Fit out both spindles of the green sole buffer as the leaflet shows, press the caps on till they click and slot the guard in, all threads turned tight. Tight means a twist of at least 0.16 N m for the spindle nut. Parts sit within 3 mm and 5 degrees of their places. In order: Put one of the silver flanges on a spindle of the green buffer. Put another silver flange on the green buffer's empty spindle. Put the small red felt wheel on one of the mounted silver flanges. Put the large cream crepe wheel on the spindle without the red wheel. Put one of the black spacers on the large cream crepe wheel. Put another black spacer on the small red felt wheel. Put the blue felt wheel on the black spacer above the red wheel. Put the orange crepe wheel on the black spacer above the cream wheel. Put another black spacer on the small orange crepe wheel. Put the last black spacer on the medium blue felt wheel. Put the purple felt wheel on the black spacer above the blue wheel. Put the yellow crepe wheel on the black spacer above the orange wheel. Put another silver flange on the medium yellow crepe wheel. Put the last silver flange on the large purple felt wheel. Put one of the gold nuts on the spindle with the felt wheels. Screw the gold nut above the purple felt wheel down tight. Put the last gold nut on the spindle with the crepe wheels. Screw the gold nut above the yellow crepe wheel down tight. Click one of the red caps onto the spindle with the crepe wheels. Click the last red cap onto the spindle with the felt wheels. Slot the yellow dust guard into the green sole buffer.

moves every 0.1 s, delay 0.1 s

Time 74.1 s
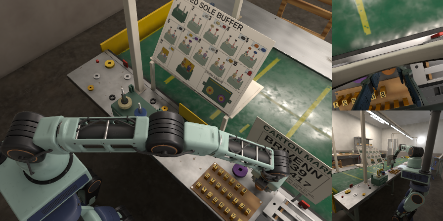C555 R594752346515598515572500431040e504644337

R467469521500497501500
R461473524500497501500
R458477526500497501500
R458481526500497501500
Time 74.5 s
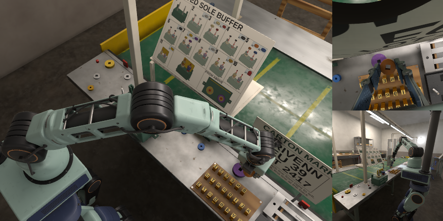C555 R578740356515598516575499434040e496621341

R458483527500497501500
R457483528500497502500
R457482528500496502500
R458483527500496501500
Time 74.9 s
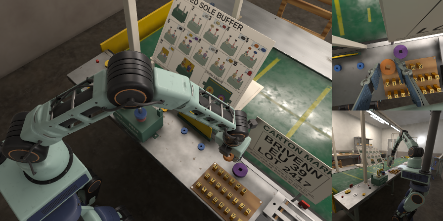C555 R559732368514598516578499438040e485605346

R458483527500497501500
R457483528500497501500
R457483528500497501500
R457484528500497501500
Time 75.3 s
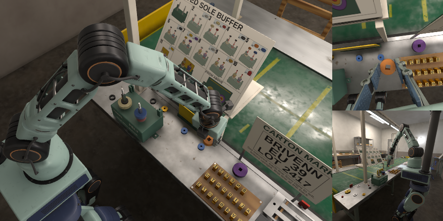C555 R540725380513598517581499442040e472593350

R458484528500497501500
R458483528500496501500
R457483528500496501500
R457484528500497501500
